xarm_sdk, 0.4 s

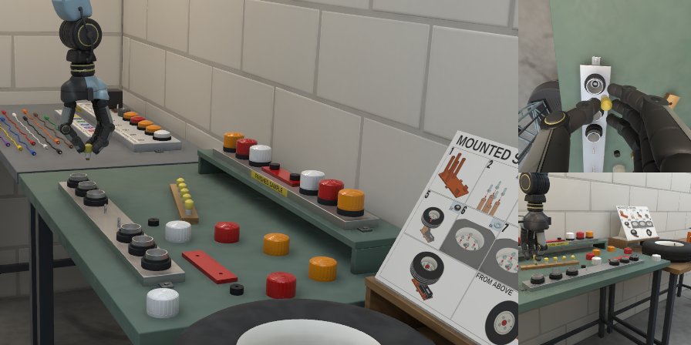R 580 364 981, 5 -2 -100, 96 -26 6, 15, tips 0 -18 175, 30 13 177, 0 21 179, -30 14 177. Camera -478 -1518 1448, 64 73 -24, 76 -65 5
arm.set_servo_cartesian([579.5, 364.0, 981.0, 176.7, 0.3, 75.1])
arm.set_gripper_position(86)
arm.move_thumb(0.0, -17.8, 175.4)
arm.move_index(30.3, 12.9, 176.9)
arm.move_middle(0.0, 21.0, 178.7)
arm.move_ring(-30.3, 14.4, 177.0)

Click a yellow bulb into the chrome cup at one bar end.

arm.set_servo_cartesian([560.4, 375.2, 963.2, 177.1, 0.2, 75.1])
arm.set_gripper_position(3)
arm.move_thumb(0.0, -14.2, 175.0)
arm.move_index(30.3, 14.0, 177.4)
arm.move_middle(0.0, 13.0, 176.5)
arm.move_ring(-30.3, 15.8, 176.9)
